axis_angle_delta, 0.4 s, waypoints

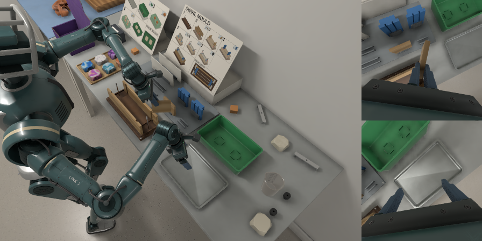R 549 -300 139, 33 -5 -94, -14 -99 0, 98. L 502 -18 177, 38 -11 -92, -28 -96 0, 11. Base. Camera 355 -800 1087, 19 57 -80, 95 -31 1

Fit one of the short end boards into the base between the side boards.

right position: 0.0 0.0 0.0
left position: -5.9 0.4 1.9; rotation: -0.01 0.02 1.00 27.8; gripper: 0.0
base: 0.0 0.0 0.0
